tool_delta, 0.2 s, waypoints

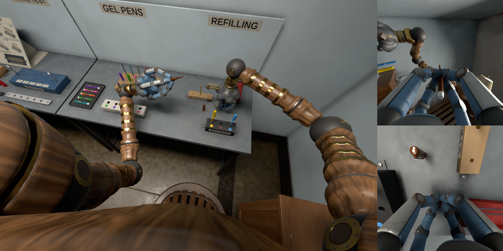R 205 744 540, 0 100 0, 85 0 53, 7, tips 0 -13 180, 13 0 180, 0 13 180, -13 0 180. L -85 481 489, 87 -46 -19, -21 -68 70, 6, tips 0 13 179, 13 0 178, 0 -12 179, -14 1 179. Camera 773, 0 88 48, 100 0 0

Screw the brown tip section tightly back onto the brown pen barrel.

R500500496500500500493t500505496i493500495m500492495r508500495 L500500500500500500494t499493496i489501494m499510495r511500494
